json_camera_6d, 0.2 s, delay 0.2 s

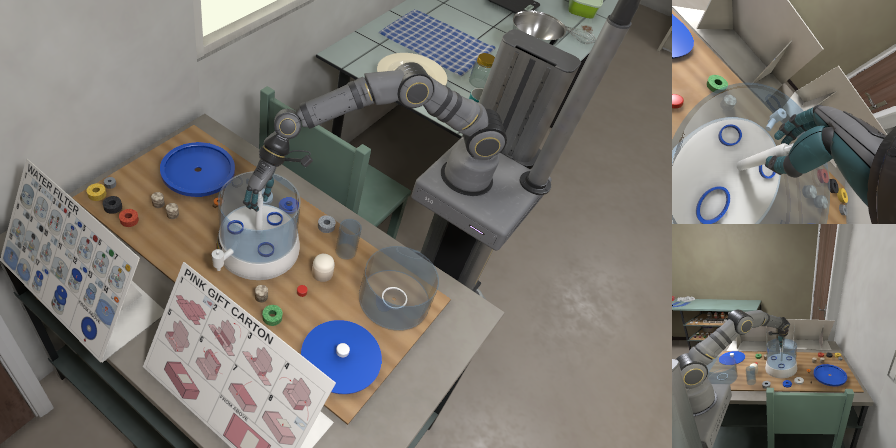R -193 -56 1512, -11 64 76, -63 55 -55, 25, tips 13 21 104, 21 58 106, 6 58 105. Base. Camera 1317, 11 -65 -75
{"arm": {"position": [-0.193, -0.056, 1.512], "rotation": [0.769, 0.540, -0.342, -0.631, 0.551, -0.547], "gripper": 0.025, "thumb": [0.013, 0.021, 0.104], "index": [0.021, 0.058, 0.106], "middle": [0.006, 0.058, 0.105]}, "base": [0.000, 0.000, 0.000]}

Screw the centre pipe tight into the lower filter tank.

{"arm": {"position": [-0.194, -0.059, 1.513], "rotation": [0.962, 0.261, -0.077, -0.247, 0.716, -0.653], "gripper": 0.025, "thumb": [0.013, 0.021, 0.104], "index": [0.021, 0.058, 0.106], "middle": [0.005, 0.058, 0.105]}, "base": [0.000, 0.000, 0.000]}
